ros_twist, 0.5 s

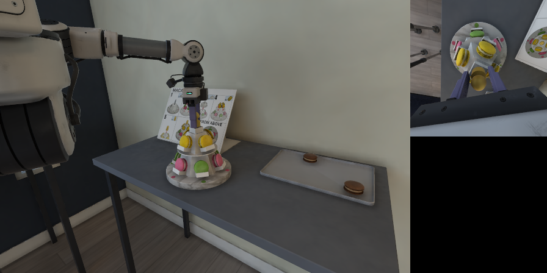R 724 -5 1042, 0 1 -100, 98 21 0, 42. Base. Camera 104 -311 1225, 87 38 -32, 39 -92 -5

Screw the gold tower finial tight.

twist: {linear: {x: 0.000, y: 0.000, z: 0.000}, angular: {x: 0.00, y: 0.00, z: 0.01}}
gripper: {position: 0.004}
cmd_vel: {linear: {x: 0.000, y: 0.000}, angular: {z: 0.000}}
